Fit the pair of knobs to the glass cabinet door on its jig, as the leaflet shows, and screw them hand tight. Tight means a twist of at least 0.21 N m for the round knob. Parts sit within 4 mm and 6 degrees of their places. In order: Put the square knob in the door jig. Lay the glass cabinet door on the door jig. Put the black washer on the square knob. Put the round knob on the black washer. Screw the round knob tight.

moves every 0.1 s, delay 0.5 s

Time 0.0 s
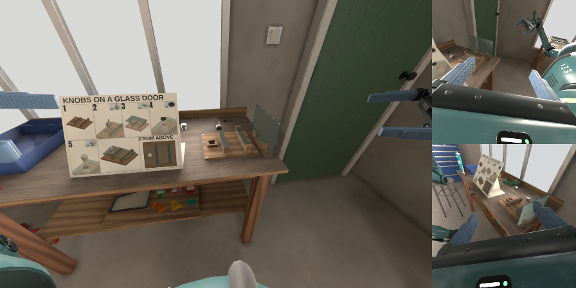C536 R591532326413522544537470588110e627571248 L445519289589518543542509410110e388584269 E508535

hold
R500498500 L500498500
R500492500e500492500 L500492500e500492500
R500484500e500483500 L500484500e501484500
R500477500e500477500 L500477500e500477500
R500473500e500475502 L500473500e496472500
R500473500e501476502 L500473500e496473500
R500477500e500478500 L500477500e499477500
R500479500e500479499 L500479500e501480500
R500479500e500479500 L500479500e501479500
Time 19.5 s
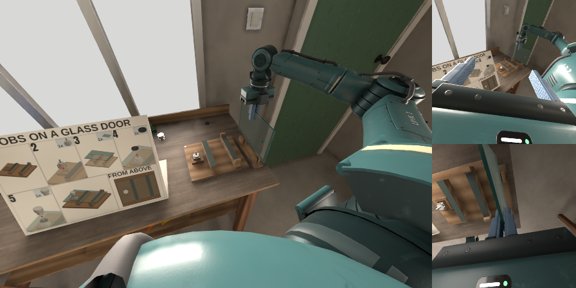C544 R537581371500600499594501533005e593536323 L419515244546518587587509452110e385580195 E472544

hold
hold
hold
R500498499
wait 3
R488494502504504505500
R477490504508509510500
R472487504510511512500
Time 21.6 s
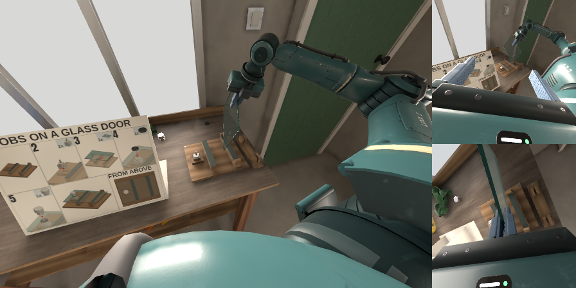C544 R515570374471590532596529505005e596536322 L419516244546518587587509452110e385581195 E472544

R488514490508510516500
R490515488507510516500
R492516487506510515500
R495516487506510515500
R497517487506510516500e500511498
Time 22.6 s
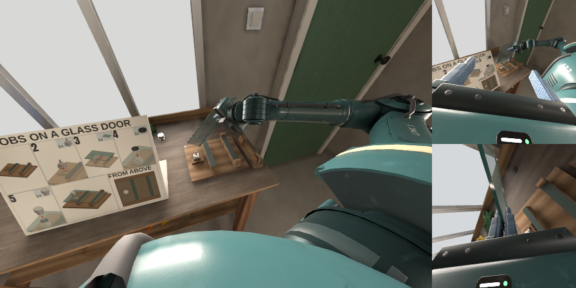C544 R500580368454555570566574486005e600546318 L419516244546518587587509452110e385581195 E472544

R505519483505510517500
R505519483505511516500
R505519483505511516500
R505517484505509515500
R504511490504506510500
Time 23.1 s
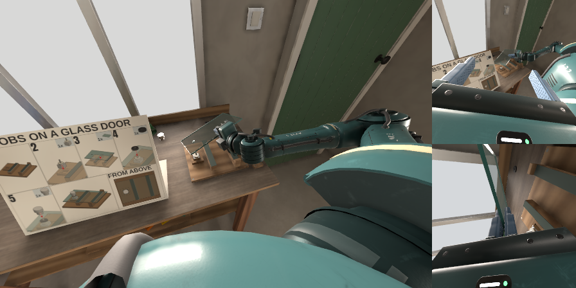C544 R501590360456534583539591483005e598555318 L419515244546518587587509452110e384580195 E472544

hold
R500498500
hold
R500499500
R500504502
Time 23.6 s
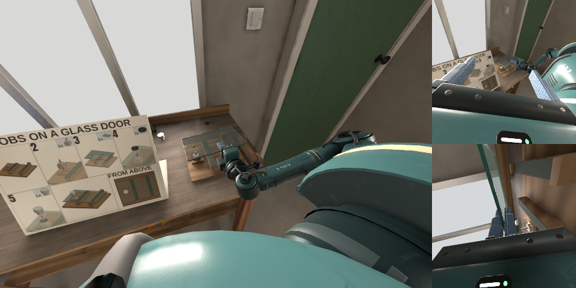C544 R504601351467516593508599486005e592570316 L419515244546518587587509452110e384580195 E472544

R501510504
R501512503
R501511502501501501500
R500510501
R500509500
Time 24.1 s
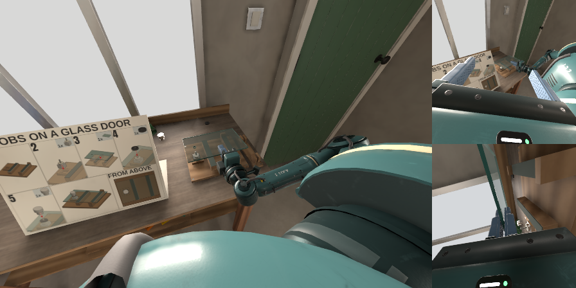C544 R505602350468514594505599487005e592571316 L419515244546518587587509452110e384580195 E472544

R500509499
R500508499e496502501
R500505500502500501500
hold
hold
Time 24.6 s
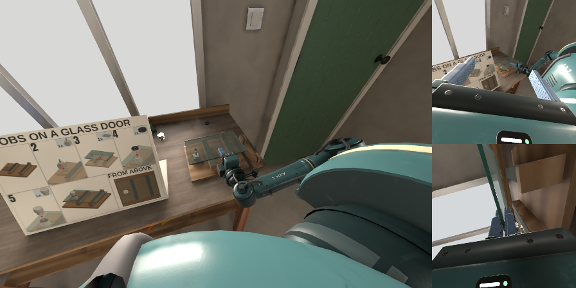C544 R505608352469514594504599487005e591574315 L419515244546518587587509452110e384580195 E472544

hold
hold
hold
R500498501
hold
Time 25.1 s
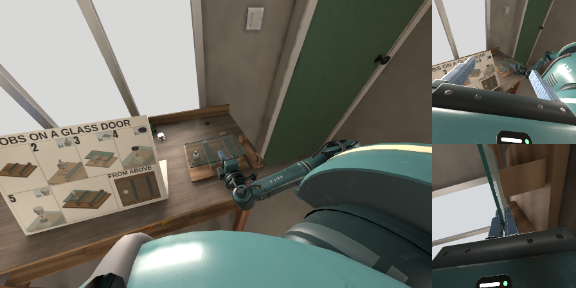C544 R505612352469513594504599488005e589575315 L419515244546518587587509452110e385581195 E472544

hold
hold
R500499500500500500540
R500499500500500500540
R500500500501500500540
R500500500501500500539
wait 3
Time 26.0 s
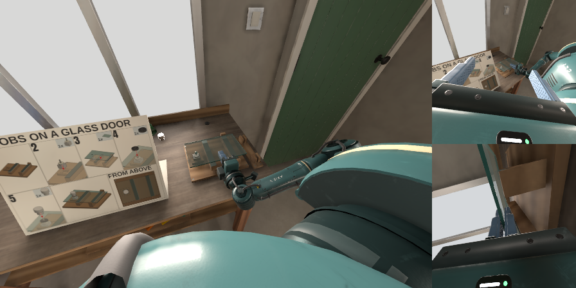C544 R505612352469513594504599487007e589575315 L419515244546518587587509452110e385581195 E472544

hold
hold
hold
hold
hold
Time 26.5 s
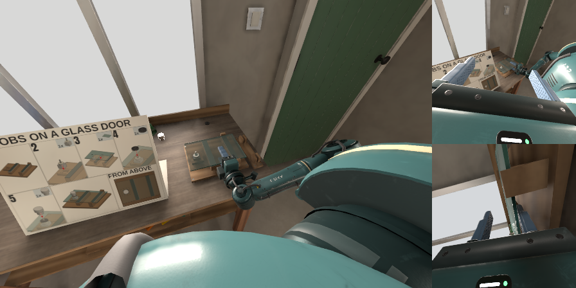C544 R505611352469512594504599488052e589575315 L419515244546518587587509452110e385581195 E472544

R500501500
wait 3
R505500486
R509500472
R511500466
R510497468
R508483475
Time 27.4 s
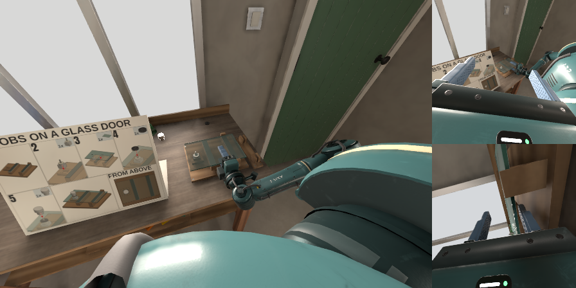C544 R505612352469512594504599488056e589575315 L419515244546518587587509452110e385581195 E472544

R505469486e506490502
R500464509500500495500
R496471530501500489503
R493485544501499484500
R493499549501498481496
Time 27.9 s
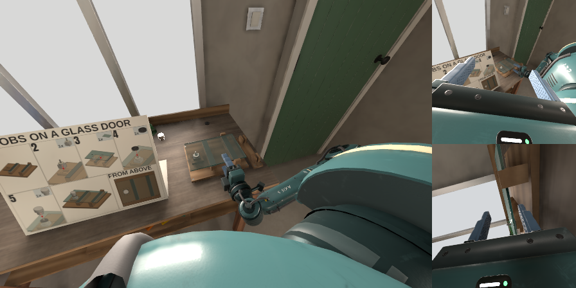C544 R509611340469513594504599488056e592577312 L419515244546518587587509452110e385581195 E472544

R493506551501498480500
R493508551501498480494
R493507549501498480500e489489513
R493507548501498480500
R493507546500497480500
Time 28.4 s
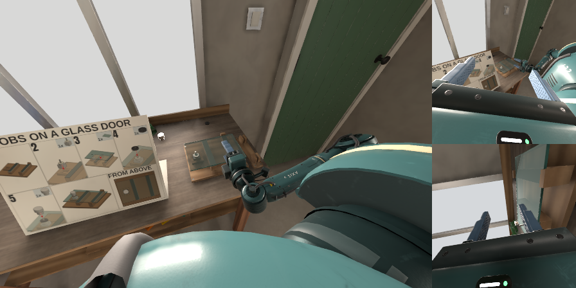C544 R509598344470515594515598489059e595568315 L419515244546518587587509452110e385580195 E472544

R493507543499497481500
R494506541498496481500
R493505538497496480503
R494504535496495480500
R494504531496495481496
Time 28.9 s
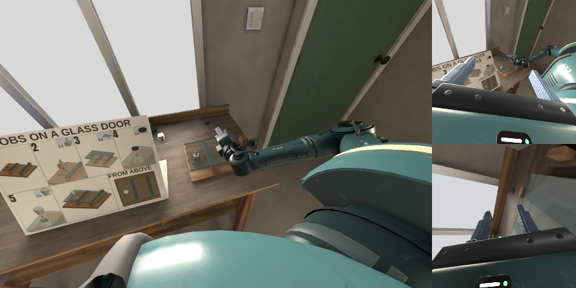C544 R505601373474524594552585493050e590563321 L419515244546518587587509452110e385581195 E472544

R495504528495495482500
R494503526495494482500
R493503525495493482500e481485511
R493505524495493482500
R492507524496492482500
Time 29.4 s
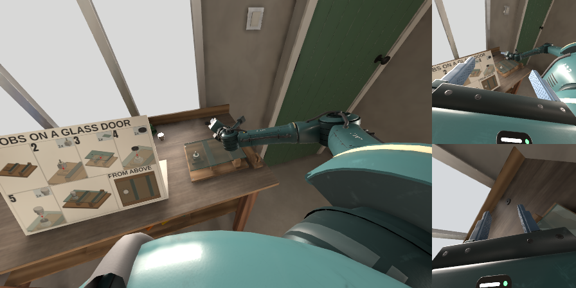C544 R501604394478536591579561495053e582559327 L419515244546518587587509452110e385581195 E472544

R490509524498490483500
R488512523500488485500
R486515522502486486500
R484517521503484487500
R485517519503485489500
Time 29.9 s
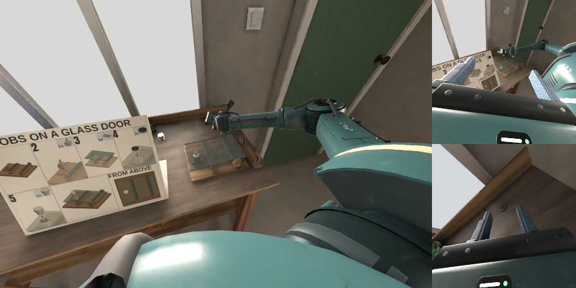C544 R497606408482550585595532501049e572553332 L419515244546518587587509452110e385581195 E472544

R491511511502491494500
R496505503500496498500
hold
R500500500500500500500
R500502500
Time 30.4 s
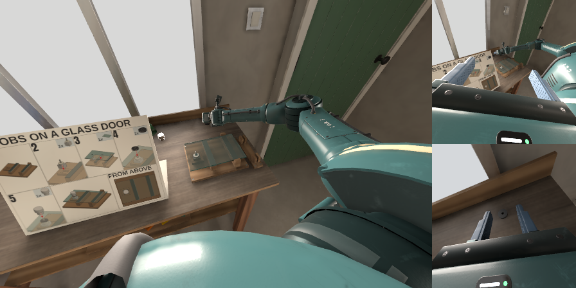C544 R491612420477554581597506523049e559553335 L419515244546518587587509452110e385581195 E472544

R497510503
R494518507
R494520508
R495516506
R497511504
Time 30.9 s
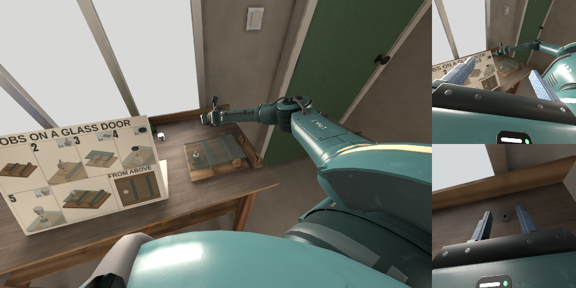C544 R488615423473555579595500532049e555554335 L419515244546518587587509452110e385581195 E472544

R498508503
hold
hold
hold
R501501501500500500494
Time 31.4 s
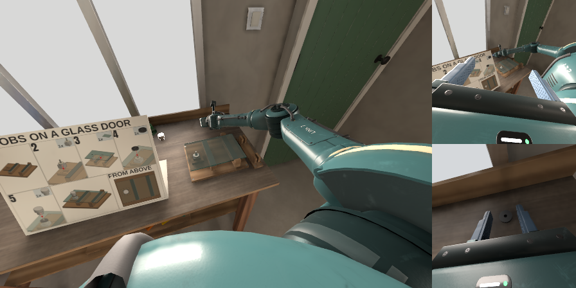C544 R486623426474555580595500532049e547559334 L419515244546518587587509452110e385581195 E472544

hold
hold
R501501501500500499494
hold
R501501500500500500494
hold
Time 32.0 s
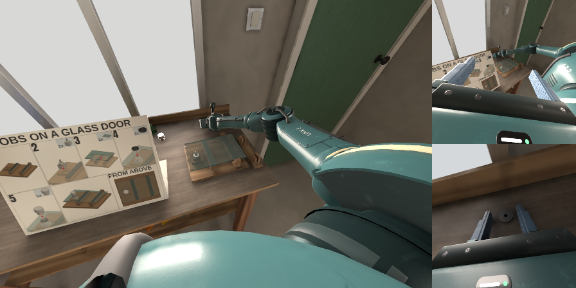C544 R485624427473554579595500532048e545561334 L419515244546518587587509452110e385581195 E472544

R501501500500501500494
hold
R501501501500500499494
hold
hold
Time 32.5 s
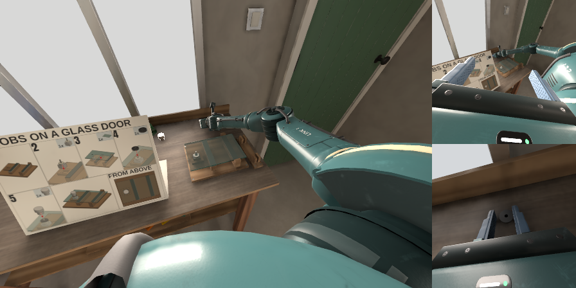C544 R485624427473554579595500532033e545561334 L419515244546518587587509452110e385581195 E472544

R500495500
R500483500
R499472500
R500469500
R500476500
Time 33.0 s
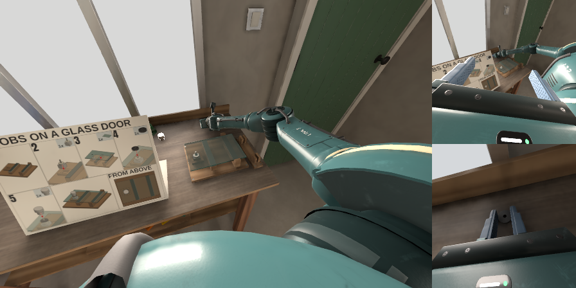C544 R485624427473554580595500532025e545561334 L419515244546518587587509452110e385581195 E472544

hold
R499498500
hold
hold
R497497477500499500500
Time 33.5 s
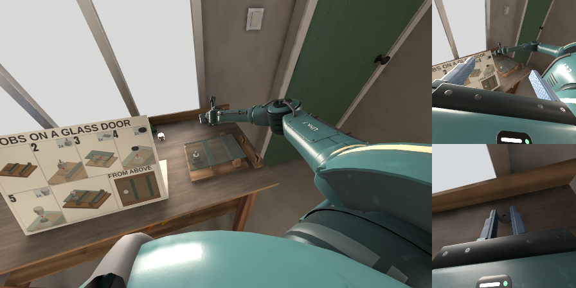C544 R485617427473554580595500532025e549555335 L419515244546518587587509452110e385581195 E472544

R494493454500498500500
R494490444500498501500
R493491445500497501500
R492492445500497500500e520494497
R492491444500497500500e514493498
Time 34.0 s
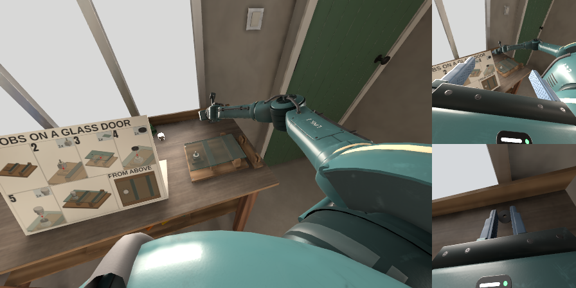C544 R485612426473555579595500532025e550553336 L419515244546518587587509452110e385581195 E472544

R493491444500497500500
R493491445500497500500
R493492445500498500500
R493492444500498500500
R492492444500497500500
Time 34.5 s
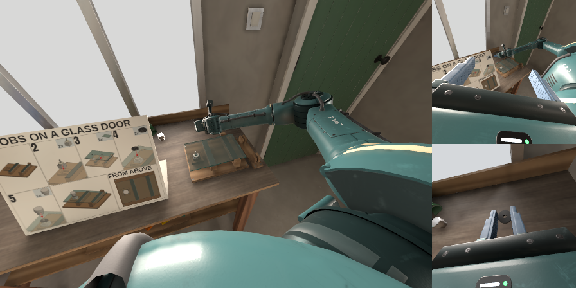C544 R482608397469554578593500537025e565550335 L419515244546518587587509452110e385581195 E472544

R492492448
R495495467500499500500
R498498487
hold
hold
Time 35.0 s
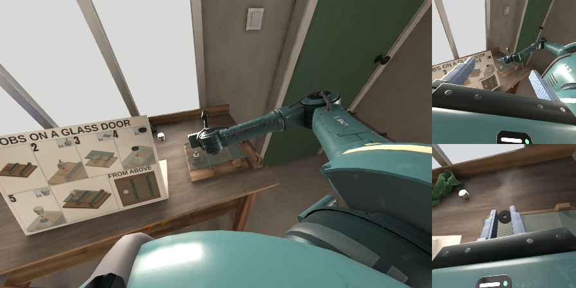C544 R479603368465554576591500541025e569549334 L419515244546518587587509452110e385581195 E472544

R501508496
R503515493500499500500
R503516493
R502513497
R500512499
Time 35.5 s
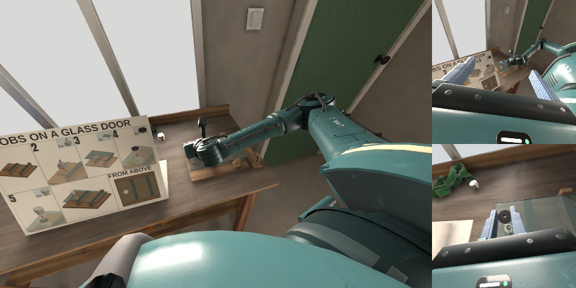C544 R477601356464554576590500543025e566551334 L419515244546518587587509452110e385581195 E472544

R500512500
R500512500
R500511500e497503500
R500507500e498500501
hold
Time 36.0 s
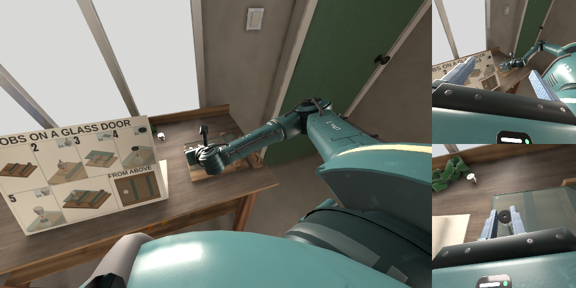C544 R478607354464554576590500544025e567554334 L419515244546518587587509452110e385581195 E472544

hold
hold
R500500500499500500515
hold
hold
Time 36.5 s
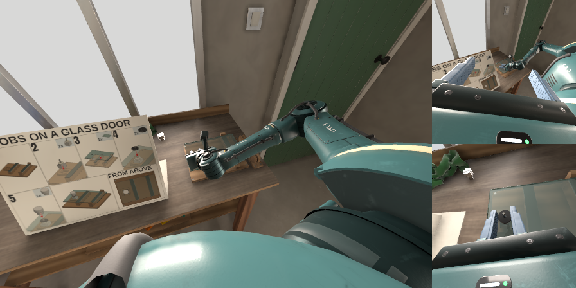C544 R479613354464554576590500544025e565556333 L419515244546518587587509452110e385580195 E472544

hold
hold
hold
R492487506501499500506
R482476513501498500517
R470483521500496500500
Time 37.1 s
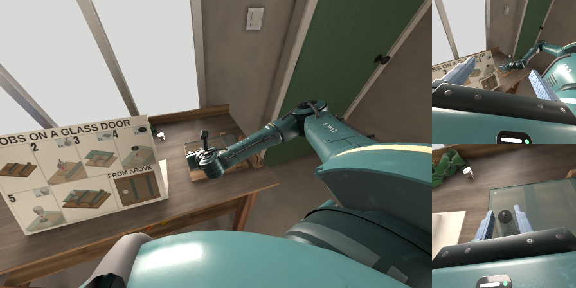C544 R478613354464555575590500544040e565556333 L419515244546518587587509452110e384580195 E472544

R463497527500495500513
R460505530500494500500
R459505530500494500500
R459506529500494500500
R459506529500494500500
R459507529500494500500
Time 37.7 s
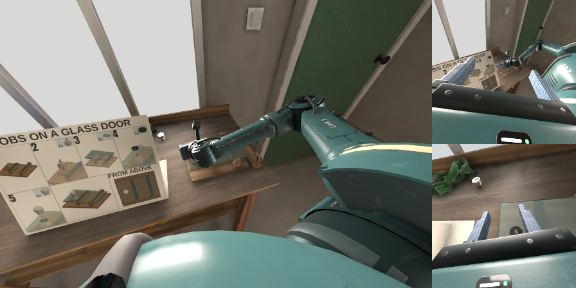C544 R469606360461555574588500547061e562552335 L419515244546518587587509452110e384580195 E472544

R459506530500494500500
R459506529500494500500
R462506527500495500500
R476504517
R491502506501499500500
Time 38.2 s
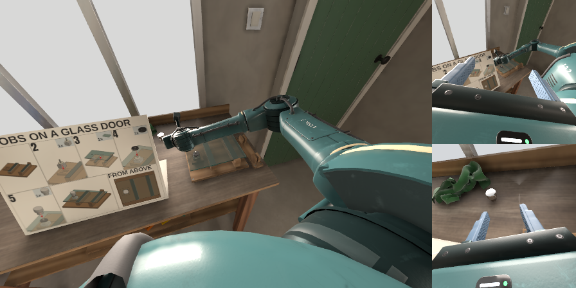C544 R448609376453555569583500556062e546553336 L419515244546518587587509452110e384580195 E472544

R500501501
R501501500500499500500
hold
R500500500
R499502500
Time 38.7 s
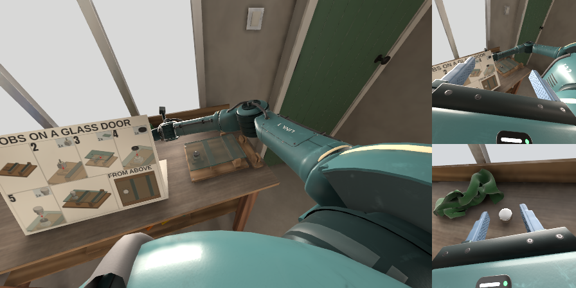C544 R431612387448555566578500562062e527555332 L419515244546518587587509452110e385580195 E472544

R497509502
R495516503
R495518504
R496516504
R497514505
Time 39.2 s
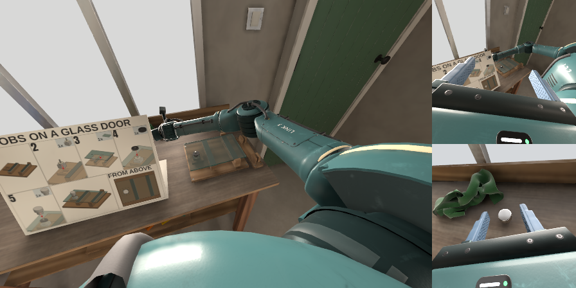C544 R430612388447554565578500563062e526555332 L419515244546518587587509452110e384580195 E472544

R497513504
R498508502
hold
hold
R500500501500500500460
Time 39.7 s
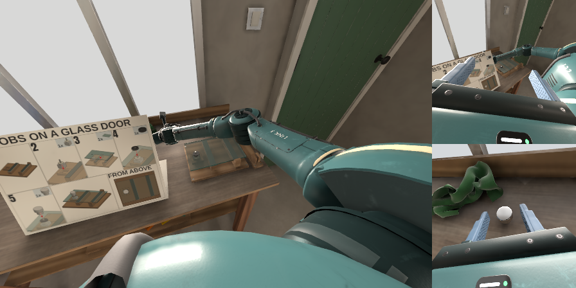C544 R428619390447554565578500563062e522560329 L419515244546518587587509452110e384580195 E472544

R500500501500500500460
R500500500500500500460
R500500500500500500460
R500500500500500500460
hold
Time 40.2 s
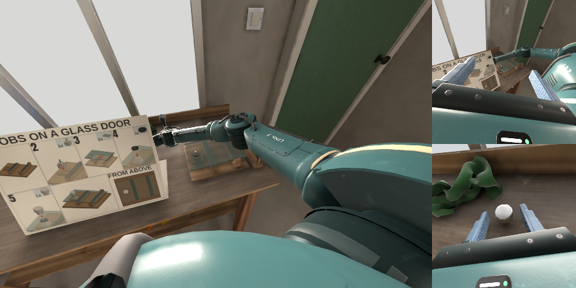C544 R427622390447554565578500563062e519562327 L419515244546518587587509452110e384580195 E472544

R500498500
R500488500
R500476500
R500469500e507478509
R500471500e505478508
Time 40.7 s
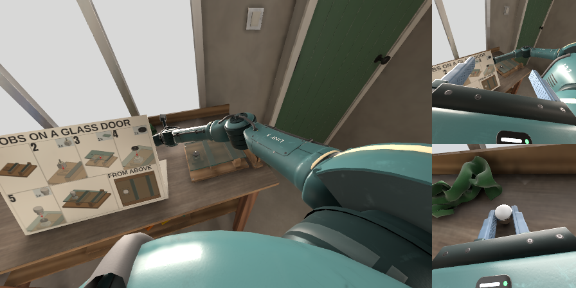C544 R427622391447554565578500563031e519562327 L419515244546518587587509452110e384580195 E472544

R500482500
R500494500
hold
hold
R516496489500503500500
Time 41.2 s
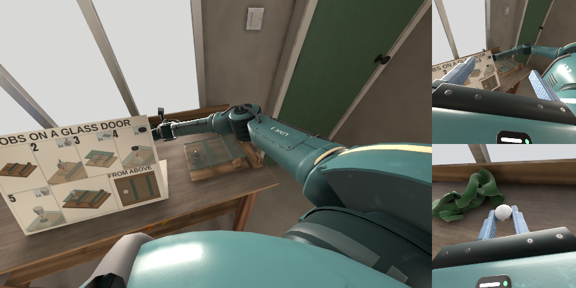C544 R427613391447554565578500563031e521557330 L419515244546518587587509452110e384580195 E472544

R532492477500505500500
R540489473500505501500
R539490473500505501500
R538491473500505500500
R538491472500505500500
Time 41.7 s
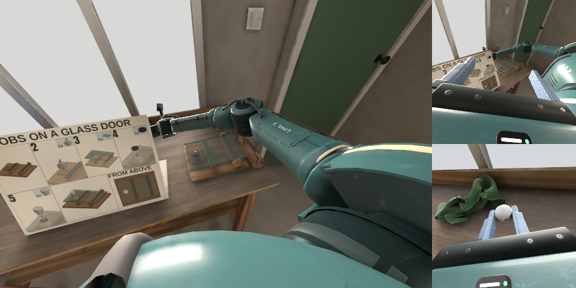C544 R427610391447554565578500563031e522553331 L419515244546518587587509452110e384580195 E472544

R539491473500506500500
R539491473500506500500
R539490473500505500500
R539490472500505500500
R539491472500506500500
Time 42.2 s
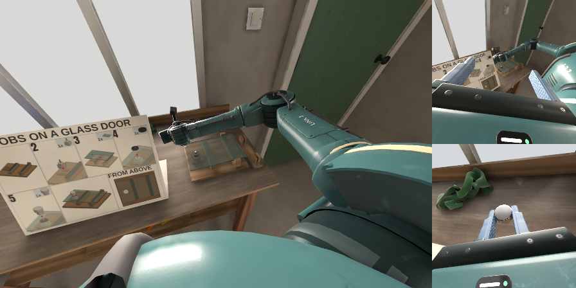C544 R448605376454554570583500555031e543550336 L419515244546518587587509452110e385580195 E472544

R536492474500506500500e523496496
R523495484e514497497
Re505498499
R501500500
hold
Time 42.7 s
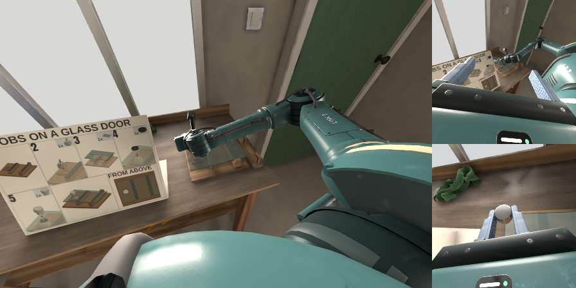C544 R469600362461554574588500547031e560548336 L419515244546518587587509452110e384580195 E472544

R501501499
R502508496
R504516493
R503518494
R501516496
R500514498
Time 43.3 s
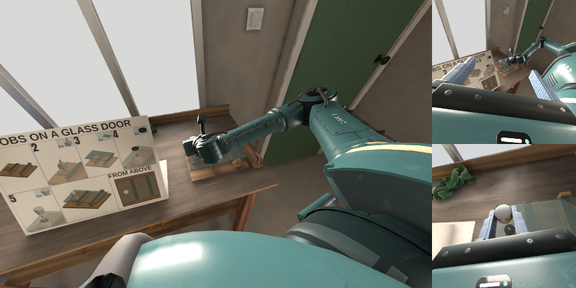C544 R477599356464555576590500543031e566548335 L419516244546518587587509452110e385581195 E472544

R501512499
R501507501
R500503500
hold
hold
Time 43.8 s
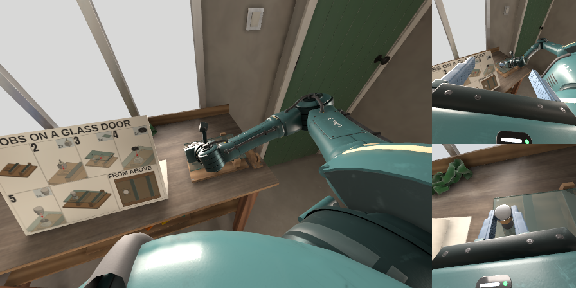C544 R478605354464554576590500543031e566552334 L419516244546518587587509452110e385581195 E472544

R500500499500500500515
hold
hold
hold
hold
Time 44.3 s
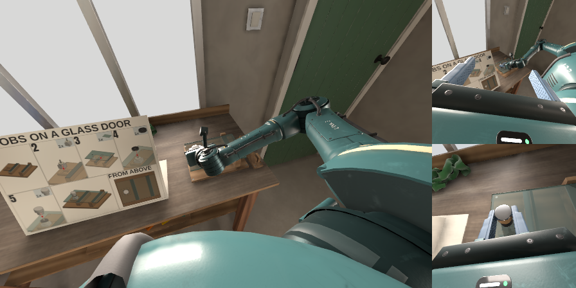C544 R478609354464554576590500543031e565553334 L419516244546518587587509452110e385581195 E472544

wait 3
R500500501495496496500
R499501501490492491500
R499501500487491488500
R499501499487490488505
R499501500487490488500
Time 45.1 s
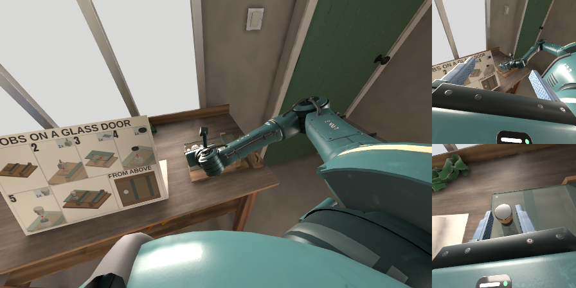C544 R478609354464554576590500543046e565553334 L419516244546518587587509452110e385581195 E472544

R500501500487490488500
R501501499487491488500
R501501499487491488503
R501501499487490488500
R501500499487490488500
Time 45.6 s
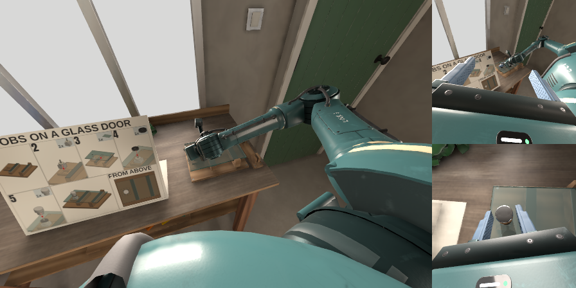C544 R478609354465573559582494556046e567546335 L419516244546518587587509452110e385581195 E472544

R501499499487490488500
R501499499487490488500
R501499499488490488500
R502499499488491488504
R502499499487491488500
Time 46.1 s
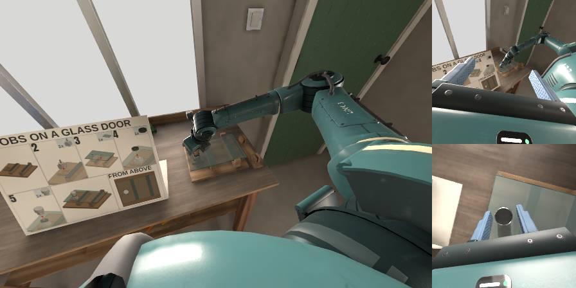C544 R478609354475591534569492572049e564538336 L419516244546518587587509452110e385581195 E472544

R502499499488491489500
R501499499492494493500
hold
hold
hold
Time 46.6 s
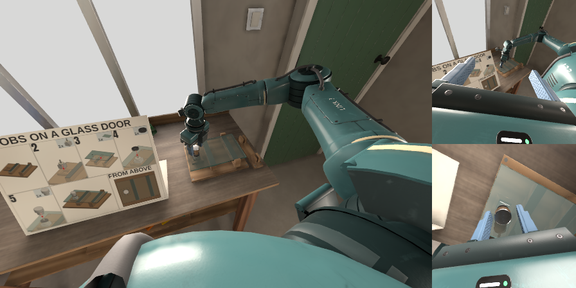C544 R479609353492599509554497584052e556535337 L419516244546518587587509452110e385581195 E472544

R500501500500500500503
hold
R500500500500500500494
hold
hold
